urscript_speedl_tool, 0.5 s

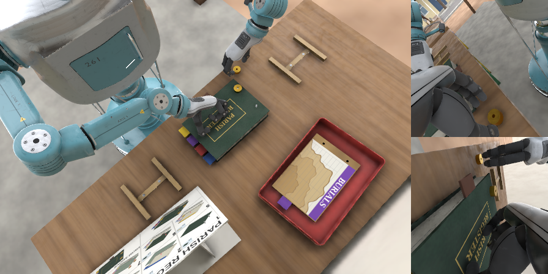R -52 852 341, 39 81 -43, 75 0 66, 30, tips 14 16 107, 16 78 107, 6 44 74. L 16 852 547, 0 100 0, 77 0 64, 42, tips 15 -18 124, 24 -75 125, 6 -75 125. Base. Camera 1711, -10 94 34, 99 10 0

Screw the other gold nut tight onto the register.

speedl(in_tool([0.000, 0.000, 0.000, 0.00, 0.00, 0.00]), a=5) # right
rq_move(174) # right
set_thumb([0.000, 0.000, 0.000]) # right
set_index([0.000, 0.000, 0.000]) # right
set_middle([0.000, 0.000, 0.000]) # right
speedl(in_tool([0.000, -0.002, 0.031, 0.00, 0.00, 0.00]), a=5) # left
rq_move(198) # left
set_thumb([0.000, -0.021, 0.000]) # left
set_index([0.000, 0.024, 0.000]) # left
set_middle([0.000, 0.022, 0.000]) # left
set_base([0.000, 0.000, 0.000])
